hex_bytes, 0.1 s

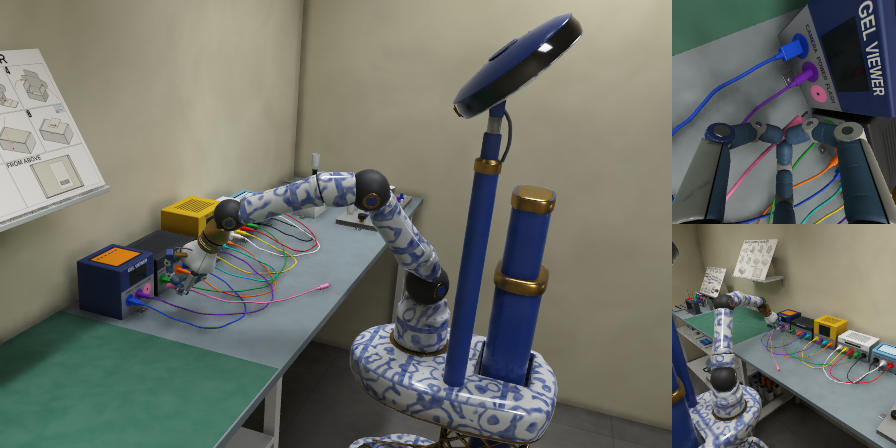R -336 706 1460, -52 84 16, -16 -28 95, 5, tips 0 -10 132, 10 5 130, -9 6 133. Base. Camera 1573, 3 33 94, 100 -8 0

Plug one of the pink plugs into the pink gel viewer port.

8298188907DD829822FFF800800800806805810800800800800800800
